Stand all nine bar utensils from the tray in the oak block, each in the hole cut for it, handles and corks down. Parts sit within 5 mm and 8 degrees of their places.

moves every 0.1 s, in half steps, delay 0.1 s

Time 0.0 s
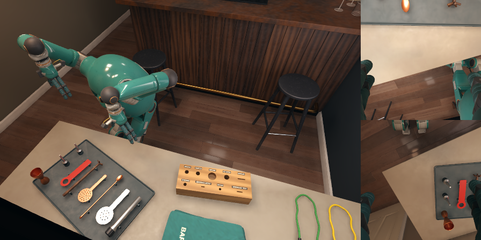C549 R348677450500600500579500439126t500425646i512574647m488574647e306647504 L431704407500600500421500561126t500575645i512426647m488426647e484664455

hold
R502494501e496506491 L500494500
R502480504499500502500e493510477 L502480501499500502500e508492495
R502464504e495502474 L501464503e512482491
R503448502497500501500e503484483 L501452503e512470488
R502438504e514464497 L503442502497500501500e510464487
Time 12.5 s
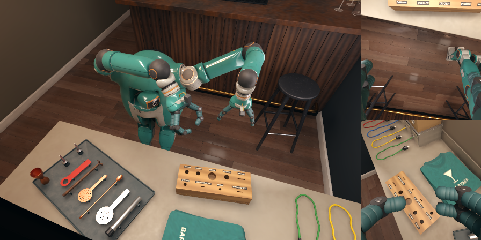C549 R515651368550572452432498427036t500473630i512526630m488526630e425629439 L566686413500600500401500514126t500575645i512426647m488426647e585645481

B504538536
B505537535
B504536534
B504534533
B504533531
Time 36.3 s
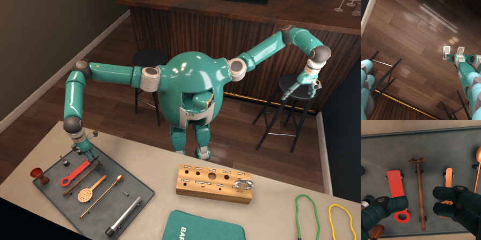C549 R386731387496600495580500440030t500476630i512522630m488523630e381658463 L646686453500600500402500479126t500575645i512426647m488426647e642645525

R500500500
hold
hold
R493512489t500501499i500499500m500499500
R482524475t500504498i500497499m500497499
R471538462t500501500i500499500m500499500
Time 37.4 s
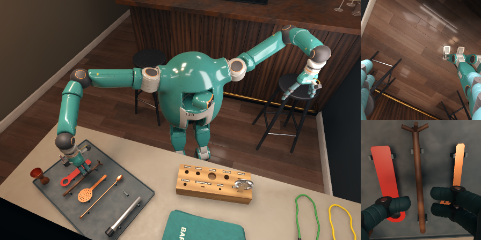C549 R376747373497600496581500442022t500479629i512519630m488519630e386660442 L646686453500600500402500479126t500575645i512426647m488426647e642645525

R478550471i500502501m500502501
R485544482
R493534491
R498524496
R500512500
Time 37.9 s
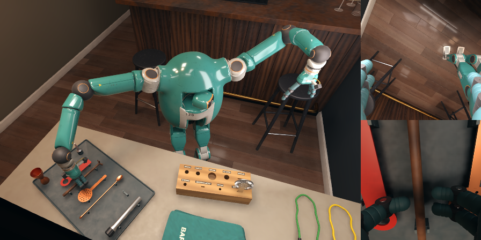C549 R371758367497600496581500442025t500478629i512521630m488521631e389665433 L646686453500600500402500479126t500575645i512426647m488426647e642645525

hold
hold
hold
R500498500t500505500i500496500m500496500
R500496500t500506500i500495500m500495500
Ri500495500m500495500
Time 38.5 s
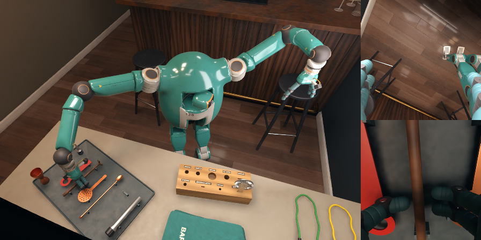C549 R371759367496600495581500442022t500480630i512519631m488519631e389665433 L646686453500600500402500479126t500575645i512426647m488426647e642645525

Rt500503500i500495500m500495500
Rt500502500i500495500m500495500
Rt500502500i500495500m500495500
Rt500503500i500495500m500495500
Rt500499500i500499500m500499500
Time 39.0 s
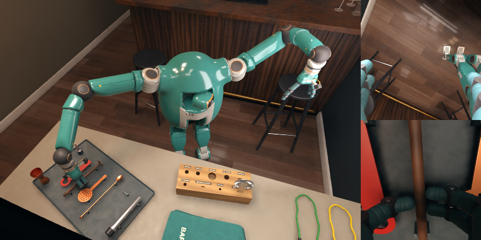C549 R371759367496600495581500442011t500485630i512512631m488513631e389665434 L646686453500600500402500479126t500575645i512426647m488426647e642645525

Rt500502498i500499499m500499499
Rt500504497i500497498m500497498
Rt500507496i500496497m500496497
Rt500506497
Rt500506497i500495498m500495498
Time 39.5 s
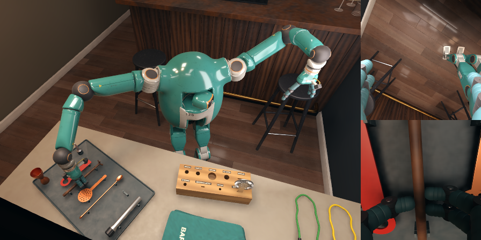C549 R371759367496600495581500442009t500486629i512512630m488512630e389665434 L646686453500600500402500479126t500575645i512426647m488426647e642645525

hold
R500496500
R500478500
R504456498500498500500
R523446493499492506500
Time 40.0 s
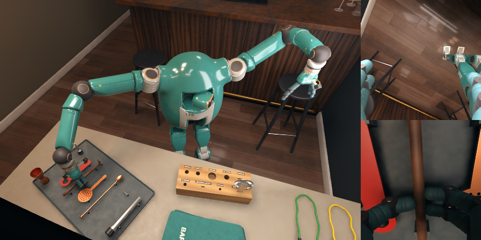C549 R371757367496600495581500442009t500486629i512511630m488512630e389664434 L646686453500600500402500479126t500575645i512426647m488426647e642645525

R547444484496486511500
R576450478495474520500
R596456476496464530500
R604462473499458537500
R599468478503456539500e526482460
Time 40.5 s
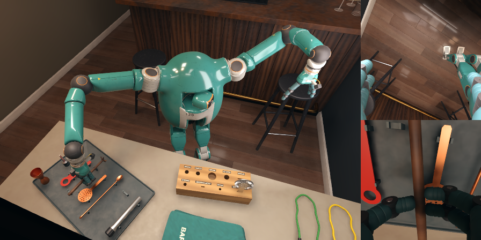C549 R386743362483598490590511458009t500486629i512511630m488512630e389659437 L646686453500600500402500479126t500575645i512426647m488426647e642645525

R590474481505456538500
R583476486508456537500
R577478488511458537500
R573480490514458539500
R571482491517458538500
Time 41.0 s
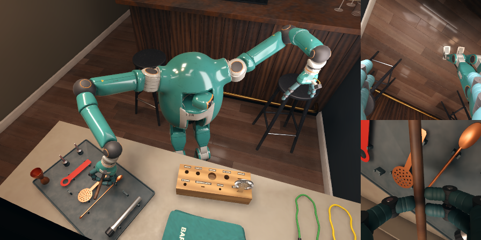C549 R412735357453587482588548501009t500486629i512511630m488512630e400655421 L646686453500600500402500479126t500575645i512426647m488426647e641645525

R570482492518458536500e560486445
R566484495521458536500
R564484494522458534500
R563486496522458534500
R562484497522456534500
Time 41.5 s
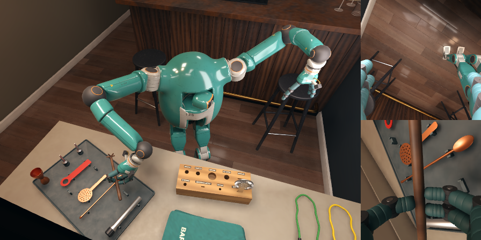C549 R428731355436573475563568538009t500486629i512511630m488512630e413653410 L646686453500600500402500479126t500575645i512426647m488426647e642645525

R559484498522458534500
R559484498522458534500e563486472
R561482499522458534500
R561482499522458534500
R561484499521458536500
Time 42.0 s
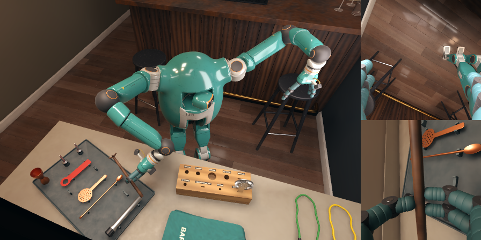C549 R444726354428558461518570569009t500486629i512511630m488512630e430650402 L646686453500600500402500479126t500575645i512426647m488426647e642645525

R560484501519458535500
R563482503516456535500
R563482503515458537500
R565482504514458539500e569484494
R568480503512458539500
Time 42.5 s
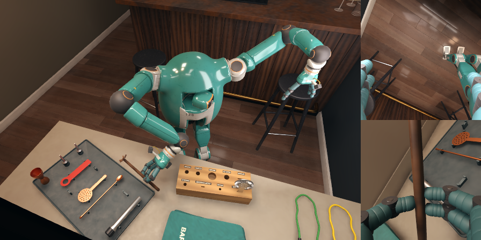C549 R461721353431542441467554577009t500486629i512511630m488512630e446648398 L646686453500600500402500479126t500575645i512426647m488426647e642645525

R574480504510460541500
R576478505508462542500
R581478509504462544500
R585480509501464542500
R587482510500470539500
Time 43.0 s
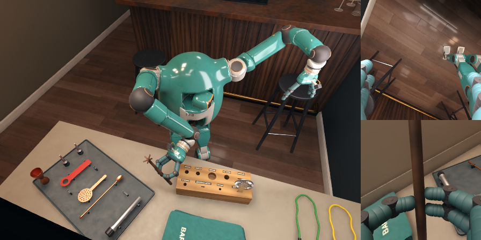C549 R482715354444523420425526560009t500486629i512511630m488512630e466644399 L646686453500600500402500479126t500575645i512426647m488426647e641645525

R583488510497476536500e587502519
R570504511497482528500e579514516
R553520508497488521500t500505498i500494497m500495497e572520515
R527530505498494511500e557518513
R509528501e533516508
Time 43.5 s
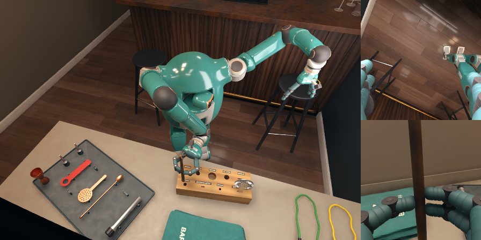C549 R503715357458506410409500542009t500486629i512511630m488512630e490648403 L646686453500600500402500479126t500575645i512426647m488426647e641645524

R503516499
R500510500500498500500
hold
hold
hold
